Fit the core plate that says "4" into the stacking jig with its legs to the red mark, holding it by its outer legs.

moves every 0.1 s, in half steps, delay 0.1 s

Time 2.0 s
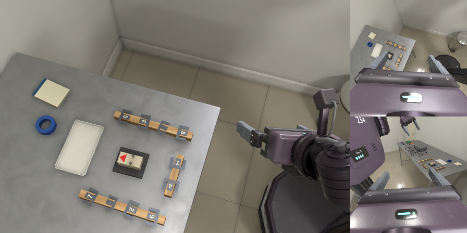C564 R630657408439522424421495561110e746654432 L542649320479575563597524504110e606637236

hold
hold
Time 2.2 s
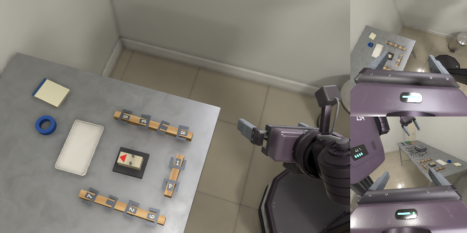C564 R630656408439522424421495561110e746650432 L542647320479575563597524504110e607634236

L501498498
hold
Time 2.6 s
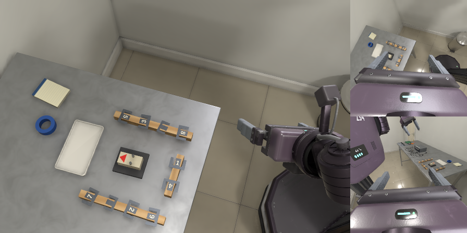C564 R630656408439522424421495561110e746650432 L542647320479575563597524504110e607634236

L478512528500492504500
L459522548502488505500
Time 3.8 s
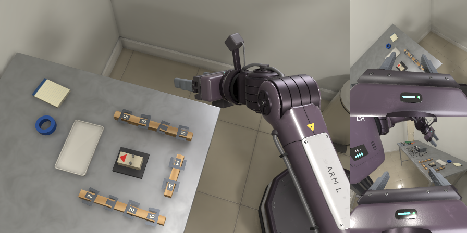C564 R630656408439522424421495561110e746650432 L504670360441564549580540545070e563628251

L436544560509468515500
L441544554509466515500
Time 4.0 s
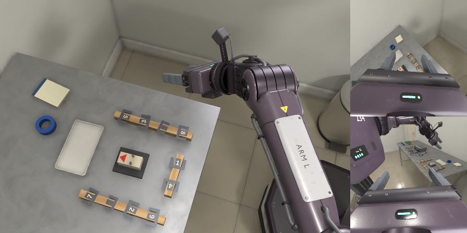C564 R629655408439522424421495561110e746650432 L497675368432559543572542556070e554628259

L445544545509464515500
L451542536512466513500
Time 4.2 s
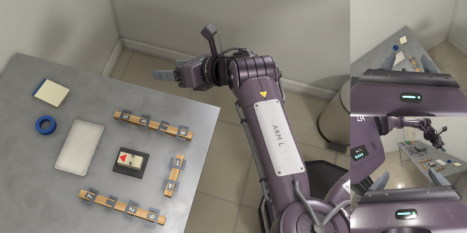C564 R629655408439522424421495561110e746650432 L490681373424554536561544566070e546630268

L456540528512466513500
L465538518512466513500e468522578
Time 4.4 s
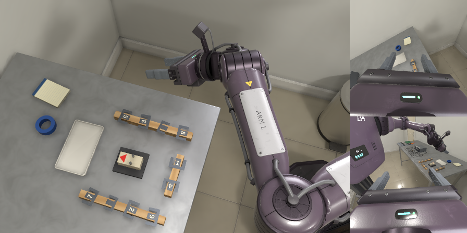C564 R629655408439522424421495561110e746650432 L484685377417548528550543575070e541633277

L469536511512466513500
L475534503514466512500
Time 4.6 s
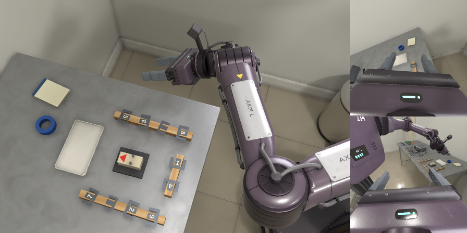C564 R629655408439522424421495561110e746650432 L480690379412543518538542583070e537635285

L483536495513466510500
L486532488513466510500
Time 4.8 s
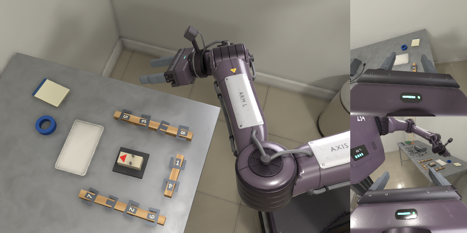C564 R630656408439522424421495561110e746650431 L477694379408538509525539589070e535638293

L492532482515466511500
L497530475516466509500
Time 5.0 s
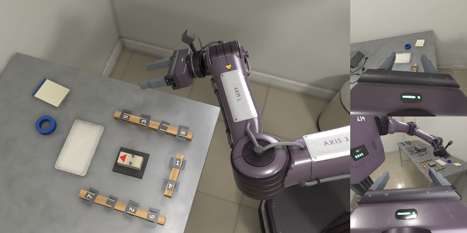C564 R630655409439522424421495561110e747650431 L476698378406535498511534593070e535643298

L502530468514466508500
L506530459514466508500
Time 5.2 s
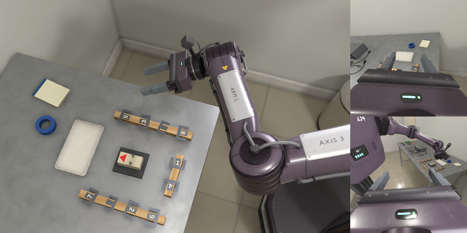C564 R630655408439522424421495561110e747650431 L475701375406532488498529596070e536650302

L509530456517466507500
L513528451517466505500
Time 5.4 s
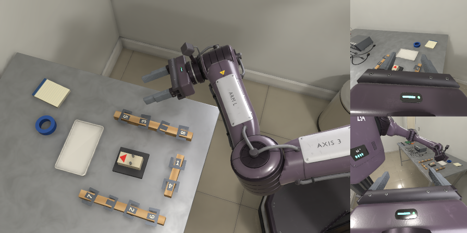C564 R630655408439522424421495561110e747650431 L476705371407530478484523596070e538656303

L517528447516468504500
L522528442516468504500
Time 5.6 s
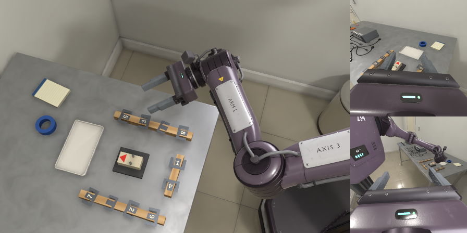C564 R630655408439522424421495561110e747650431 L477708365411531468471516594070e540661302

L524530441516466504500
L525530439516466502500
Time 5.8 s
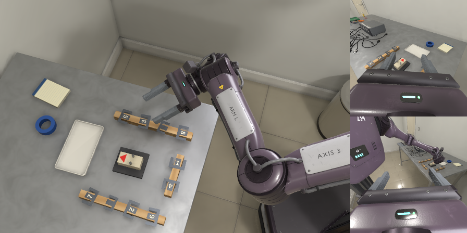C564 R630655408439522424421495561110e747650431 L480712359415532459460510591070e542666300

L523530438517466500500
L526532437515466500500
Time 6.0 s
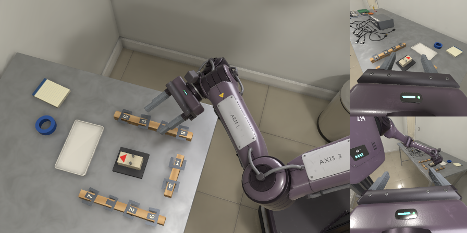C564 R630655408439522424421495561110e747650431 L482716352421534450448504585070e545670298

L526532437513466499500
L525534439514466497500
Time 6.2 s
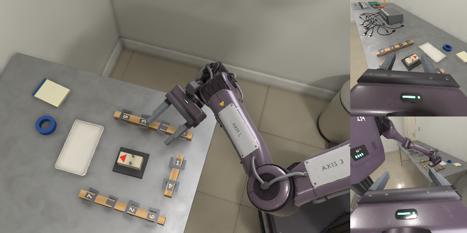C564 R630655408439522424421495561110e746650431 L485719345428538442437499578070e548673296

L525536439515466495500
L523538443516466493500
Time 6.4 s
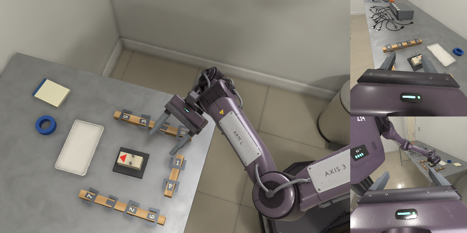C564 R630655408439522424421495561110e746650431 L487723339437542435427496568070e551677293

L522540446514466493500
L519542449512466492500
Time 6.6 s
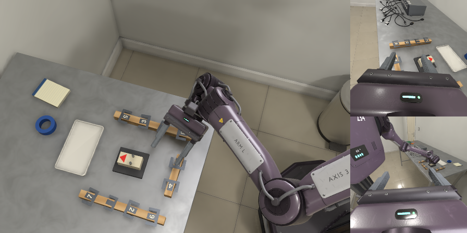C564 R630655408439522424421495561110e746650432 L490729331450549429417495555070e557682291

L516544455512466492500
L511542463510468491500
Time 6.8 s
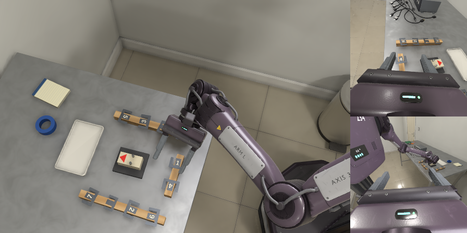C564 R630655408439522424421495561110e746650432 L492733327458553426411495546070e558683291

L508540469508472490500
L505532478507478492500
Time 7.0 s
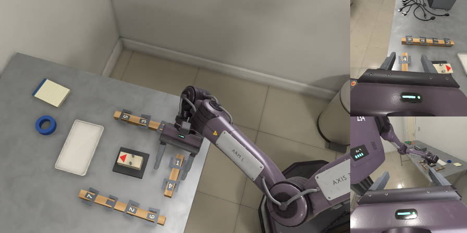C564 R630655408439522424421495561110e746650432 L493738323470557424406497535070e561686293

L504522484505484493500
L504512491502490496500
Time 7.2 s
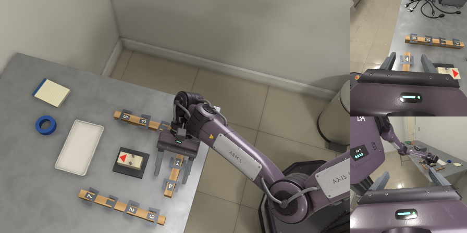C564 R629655408439522424421495561110e746650432 L493742321477560423404499527070e562687295

L504504495501496498500
L503500497
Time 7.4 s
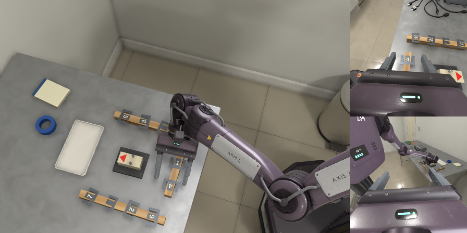C564 R630655408439522424421495561110e746650432 L493743320481560422403500524070e562688297

hold
hold
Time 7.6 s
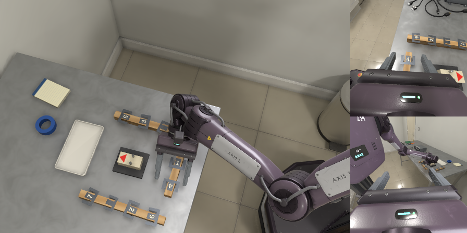C564 R630655408439522424421495561110e746650432 L493743320481560423403500524070e562688297

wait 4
L503496497
hold
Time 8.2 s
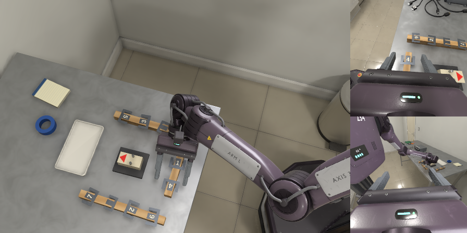C564 R630655408439522424421495561110e746650432 L493743320481560423403500524070e562688297

L503498499
hold
L501502498
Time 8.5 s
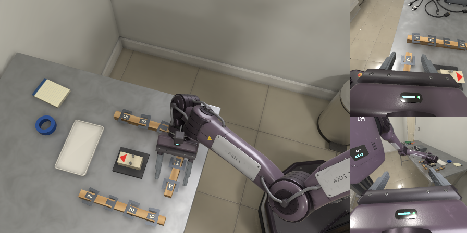C564 R630655408439522424421495561110e746650432 L493743320481560423403500524070e562688296

L501512492
L499524487
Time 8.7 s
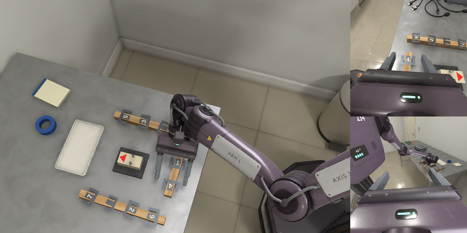C564 R630655408439522424421495561110e746650432 L493743320481560423403500524070e562688296

L499534482
L498538480502498501500
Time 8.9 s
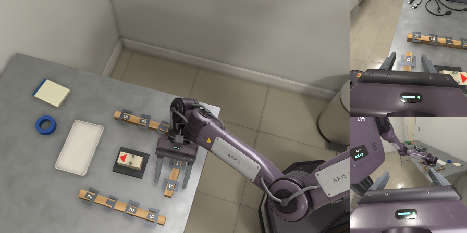C564 R630655408439522424421495561110e746650432 L493747318481560423403500524070e562688296

L498530484
L500516489
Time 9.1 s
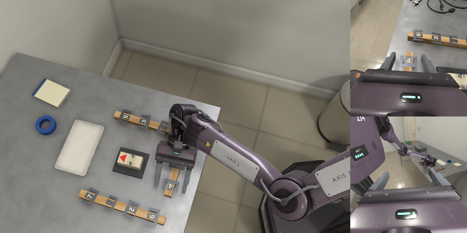C564 R630655408439522424421495561110e746650432 L492751316481561423403500523070e562688297

L500506494
hold
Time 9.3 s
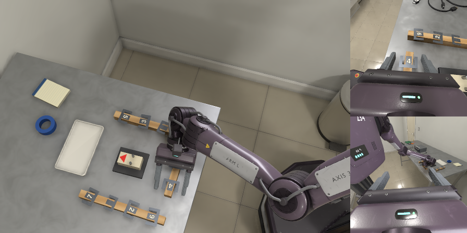C564 R629655408439522424421495561110e746650432 L492753315481561423403500523070e562688297

hold
L503498499500500500460
L503498499500500500460
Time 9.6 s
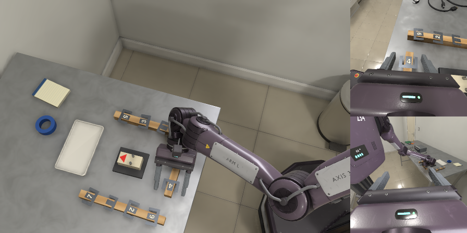C564 R630655408439522424421495561110e746650432 L492753315481561423403500524070e562688297

L503498499500500500460
L503498499500500500460
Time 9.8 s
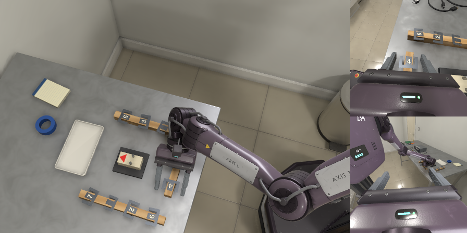C564 R630655408439522424421495561110e746650432 L492753315481561423403500524059e562688297

L503498499500500500460
L503498499500500500490
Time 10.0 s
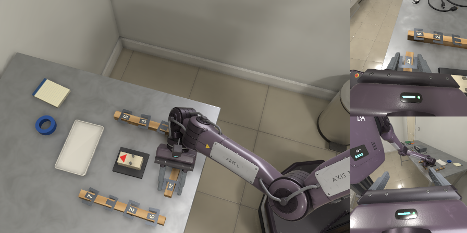C564 R630655408439522424421495561110e746650432 L492753315481561423403500523047e562688297

L503496499500500500490
L500484500500502500490
L500470500500506500500
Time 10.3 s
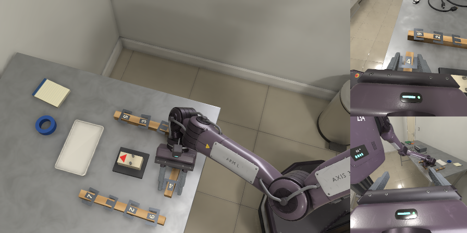C564 R630655408439522424421495561110e746650432 L492752315481561423403500523047e562688297

L497454501500516500500
L493444501500524500500
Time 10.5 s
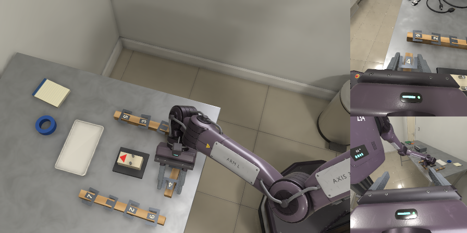C564 R629655408439522424421495561110e746650432 L492750315480561423403500526047e562688295

L488450504500530500500
L484462508499534502500
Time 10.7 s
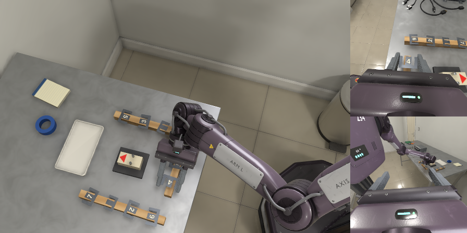C564 R630655408439522424421495561110e746650432 L491743316473561426406500535047e563687290

L479476513499534502500
L475490518500534500500
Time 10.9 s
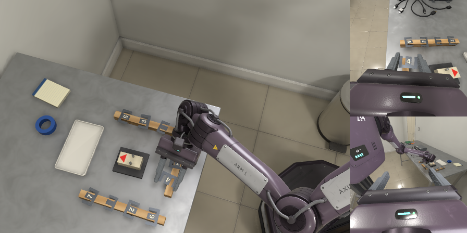C564 R630655408439522424421495561110e746650432 L489739317463561430412500547047e563685286

L475496518500534500500
L476498516500534500500
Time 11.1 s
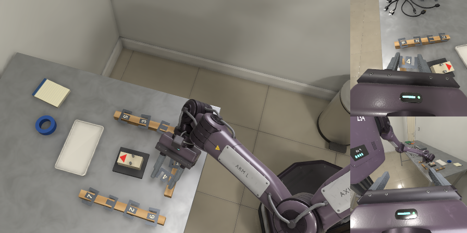C564 R630655408439522424421495561110e746650432 L486738319454560435419500558047e562683283

L478498517502536501500
L477498519502536501500
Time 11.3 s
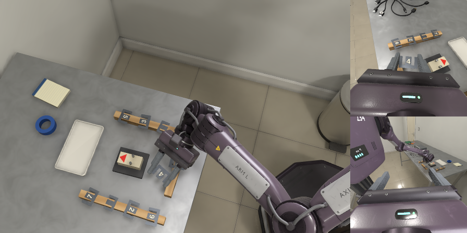C564 R629655408439522424421495561110e746650432 L483738321446560441427500568047e560680281

L479498520500536500500
L479498520500534500500
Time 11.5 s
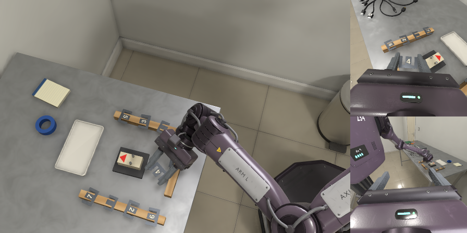C564 R630655408439522424421495561110e746650432 L481738323438560450437500578047e558676278

L479498520500534500500e482460480
L479498520500536500500e482456482
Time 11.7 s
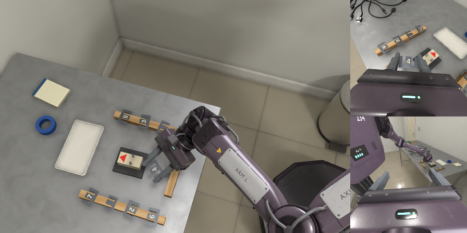C564 R630655408439522424421495561110e746650432 L478738325432560458448500585047e556671276

L482498518502536501500
L480496518502534501500
